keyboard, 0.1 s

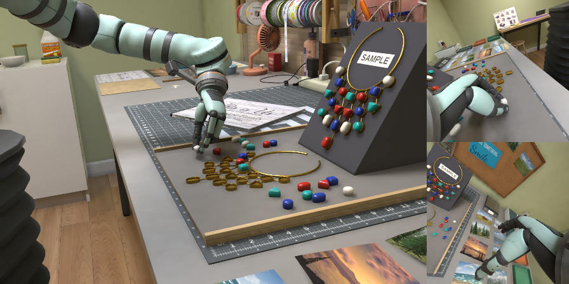R 23 -39 451, 0 100 0, 100 0 -10, 81, tips 13 -10 103, 18 89 104, 3 90 105. L -44 252 778, -40 88 -24, -51 0 86, 4, tips 13 -27 105, 13 -50 106, 5 -36 58. Camera 286, -2 30 95, 100 7 0

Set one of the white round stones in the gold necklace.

L> i2 l3 x4
